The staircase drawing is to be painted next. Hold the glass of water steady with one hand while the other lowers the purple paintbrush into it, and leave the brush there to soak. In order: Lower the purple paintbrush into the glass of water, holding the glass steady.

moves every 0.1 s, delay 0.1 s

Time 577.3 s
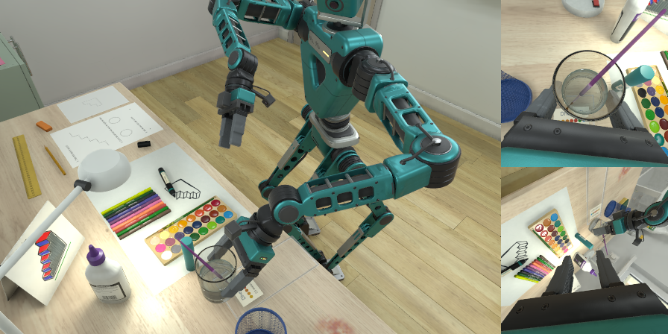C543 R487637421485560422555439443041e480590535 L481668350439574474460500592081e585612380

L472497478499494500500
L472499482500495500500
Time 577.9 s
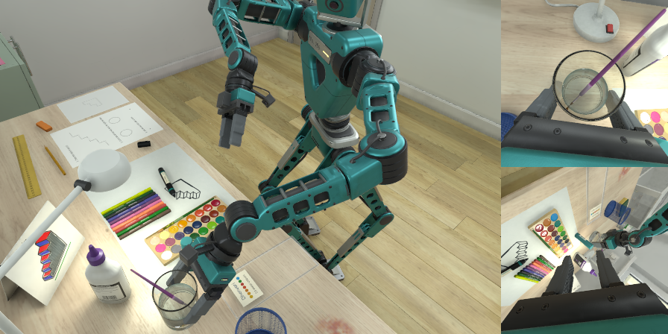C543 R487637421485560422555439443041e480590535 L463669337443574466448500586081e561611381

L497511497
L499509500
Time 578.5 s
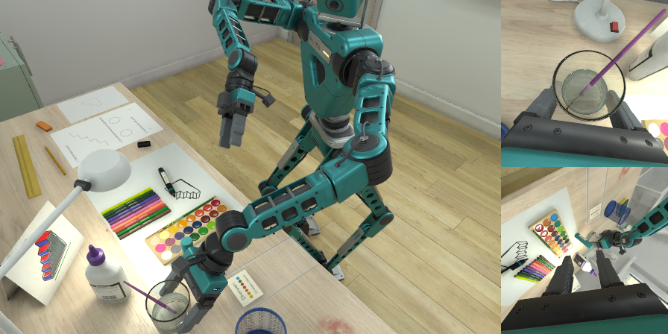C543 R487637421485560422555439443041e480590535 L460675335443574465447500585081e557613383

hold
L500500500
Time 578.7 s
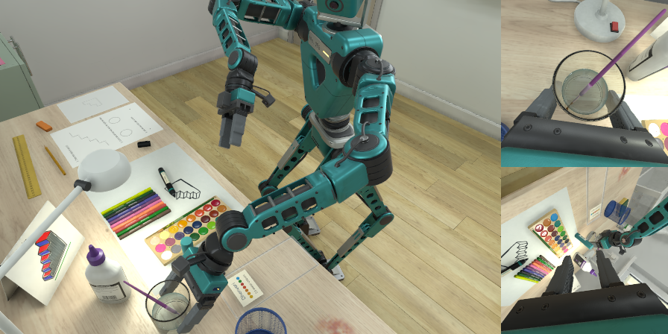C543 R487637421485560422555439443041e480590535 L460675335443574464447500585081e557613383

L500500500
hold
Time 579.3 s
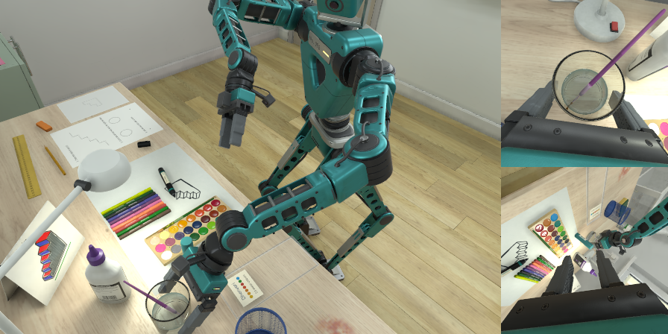C543 R487637421486560422555439443041e480590535 L460674336443574465447500585094e557613383

L513481508
L516475510
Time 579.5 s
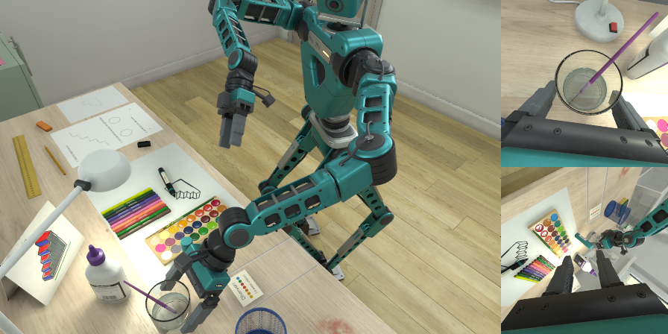C543 R487637421486560422555439443041e480590535 L462672337443574465447500585094e560612382

L517471510
L515471510
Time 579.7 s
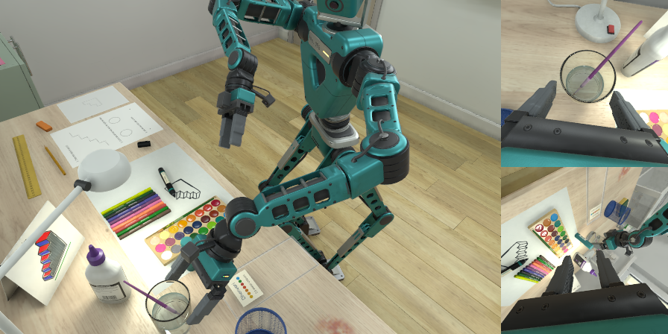C543 R487637421486560422555439443041e480590535 L466667339443574464447500585094e565610381

L510478507
L506486504
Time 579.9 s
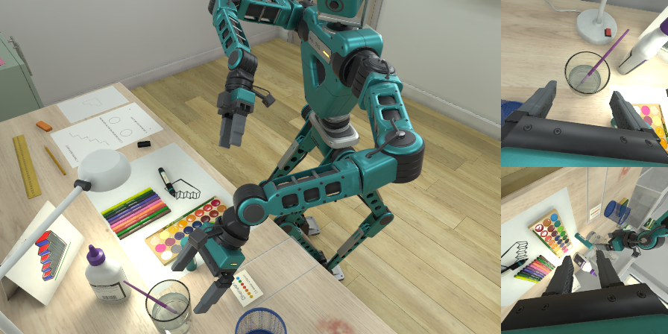C543 R487637421486560422555439443041e480590535 L469660341443574464447500585094e571609380

L503493502
L501498501
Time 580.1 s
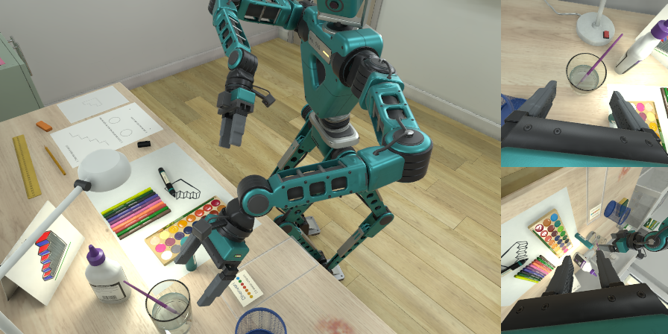C543 R487637421486560422555439443041e480590535 L471657342443574464447500585094e573608380

hold
hold
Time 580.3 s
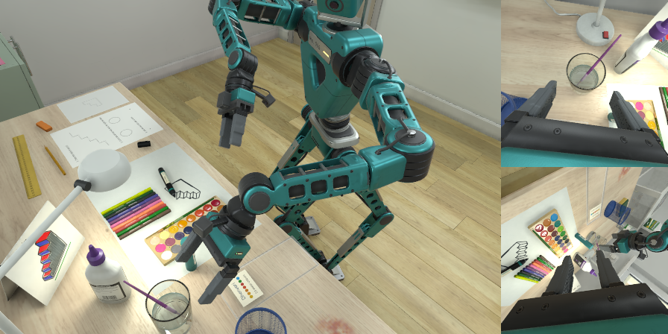C543 R487637421486560422555439443041e480590535 L471656342443574465447500585094e573608380

hold
hold
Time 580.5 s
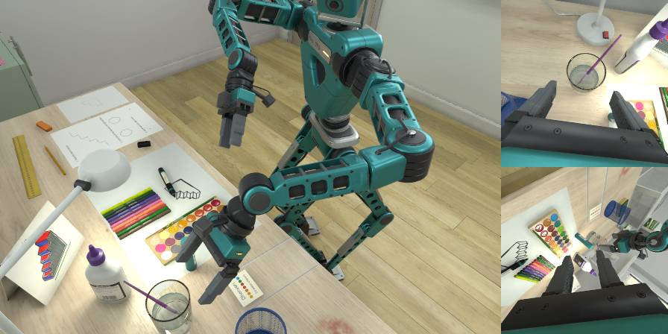C543 R487637421485560422555439443041e480590535 L471656342443574465447500585094e573608380

hold
hold
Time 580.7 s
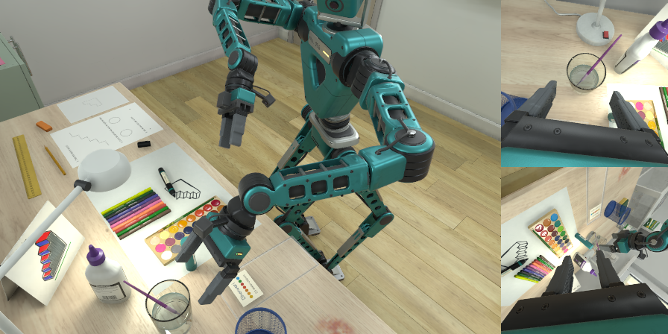C543 R487637421485560422555439443041e480590535 L471656342443574465447500585094e573608380

hold
hold
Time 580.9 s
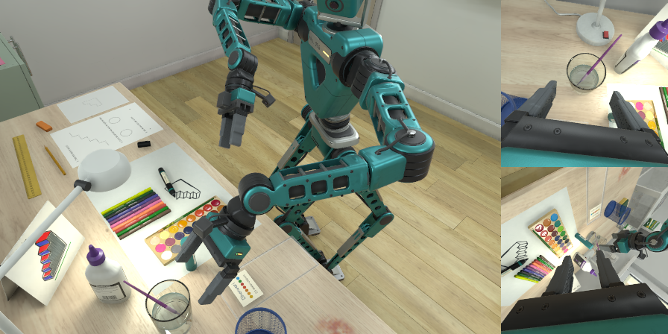C543 R487637421485560422555439443041e480590535 L471656342443574465447500585094e573608380

done
